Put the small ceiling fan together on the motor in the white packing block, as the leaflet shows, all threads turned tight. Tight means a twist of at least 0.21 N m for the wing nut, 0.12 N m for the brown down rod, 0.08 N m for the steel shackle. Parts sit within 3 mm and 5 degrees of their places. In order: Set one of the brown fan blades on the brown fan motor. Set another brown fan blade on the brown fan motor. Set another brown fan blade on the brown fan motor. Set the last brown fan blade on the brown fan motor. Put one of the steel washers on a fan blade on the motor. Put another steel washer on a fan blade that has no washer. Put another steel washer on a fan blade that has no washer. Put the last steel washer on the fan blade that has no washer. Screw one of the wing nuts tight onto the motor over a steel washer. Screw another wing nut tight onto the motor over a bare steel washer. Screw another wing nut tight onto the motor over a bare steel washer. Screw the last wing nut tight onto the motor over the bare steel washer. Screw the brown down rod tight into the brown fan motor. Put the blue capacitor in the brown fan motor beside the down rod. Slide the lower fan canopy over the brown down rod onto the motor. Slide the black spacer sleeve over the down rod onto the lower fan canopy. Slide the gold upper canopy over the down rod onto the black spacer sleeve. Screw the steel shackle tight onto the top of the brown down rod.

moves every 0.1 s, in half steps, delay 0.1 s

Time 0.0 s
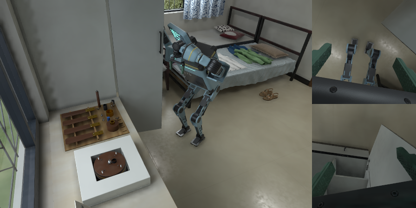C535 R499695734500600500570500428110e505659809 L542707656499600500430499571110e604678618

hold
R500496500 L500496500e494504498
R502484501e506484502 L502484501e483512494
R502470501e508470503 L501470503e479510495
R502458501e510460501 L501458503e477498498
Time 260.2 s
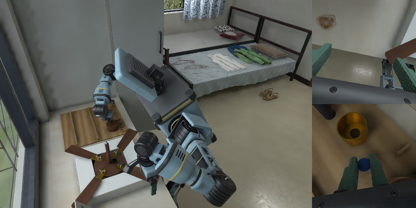C535 R409764578506579561599500489020e417688613 L488699390499600501461499592110e553680369

R514422451500474498500
R519422428500460500500e472458445
R526438407502450500500e462438407
R531458391502442500500e458428368
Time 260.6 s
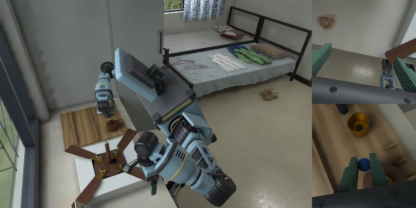C535 R413748565491579561599500514020e414681607 L488699391499600500461499592110e553680369

R530476381500436498500e468438353
R531486377500434498500e483440348
R535488376500432498500e499452348
R536486372500432500500e507468363
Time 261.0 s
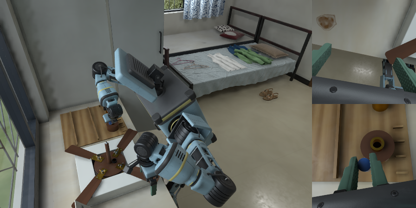C535 R420743539464578550581500559020e407666576 L488699390499600501461499592110e553681369

R536490370500432500500e515486373
R536490368498432498500e523488390
R537488366498432498500e529488403
R539488366500434500500e532492412
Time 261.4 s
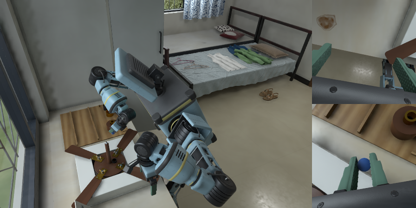C535 R428740511444579526541499591020e411661548 L488699390499600501461499592110e553680369

R541490365500432500500e532496422
R541494367498432498500e532498436
R540496371498434498500e528498448
R526504387498444500500e520508461
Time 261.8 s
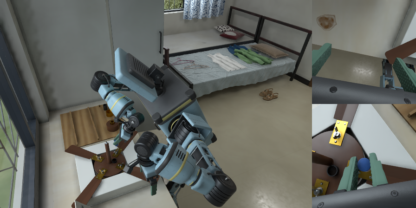C535 R438738482439579495491499600020e418660530 L488699390499600501461499592110e553680369

R508512406498456500500e503524478
R491520440500474498500e493528493
R479522468498490500500e488526502
R480520487498496500500e491514505
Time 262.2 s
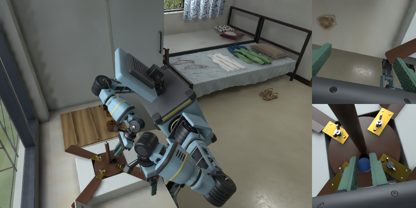C535 R439741464443579479464499593020e420663523 L488699390499600501461499592110e553680369

R488514496e495506503
Re498504502
hold
hold
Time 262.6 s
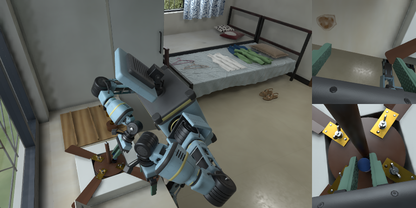C535 R437743463443579477463500593020e419665524 L488699390499600501461499592110e553681369

hold
R496504499
R492506497
R492506497
R494504497
R496504497
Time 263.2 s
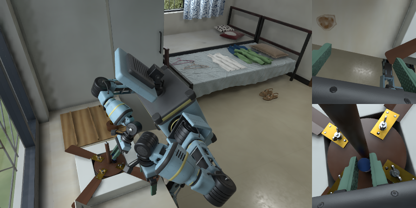C535 R436744463443579478463500593020e419666524 L488699390499600501461499592110e553681369

R496506499
R498508500
R500508500
R500508500
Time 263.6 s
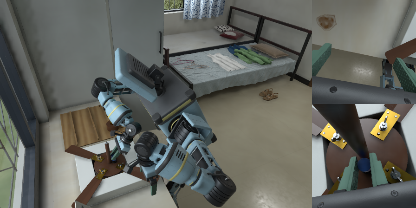C535 R435745463443579478463500593020e419667524 L488699390499600501461499592110e553681369

R500508500
R500510500
R500510500
R500510500
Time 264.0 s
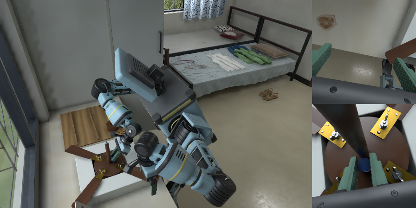C535 R435747463443579478463500593020e419668523 L488699390499600501461499592110e553681369

R500508500
R500508500
R500508500
R500510500
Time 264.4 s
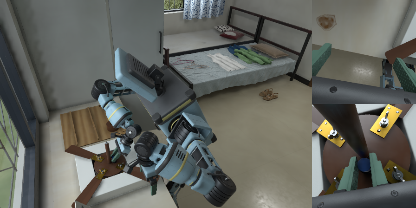C535 R435749463442579477463500593020e419669523 L488699390499600501461499592110e553680369

R500500500500500500500
hold
hold
hold
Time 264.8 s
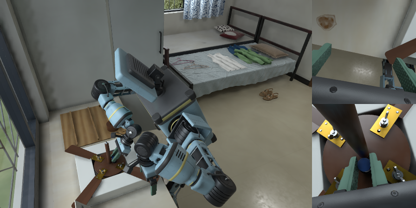C535 R435749463442578477463500593020e419669523 L488699390499600501461499592110e553681369

hold
hold
R500500500500500500510
hold
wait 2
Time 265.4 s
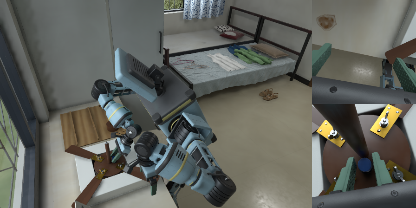C535 R435749463442578477463500593030e419669523 L488699390499600501461499592110e553681369

hold
R506492501
R512480504
R514460514502504498500
R512444526502512500500
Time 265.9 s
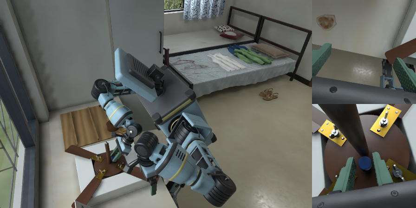C535 R437747463442578477463500593030e419668523 L488699390499600501461499592110e553681369

R502444553500528500500
R487458583500546500506
R473478607500562500500e484484540
R469500623500572500510e490474541
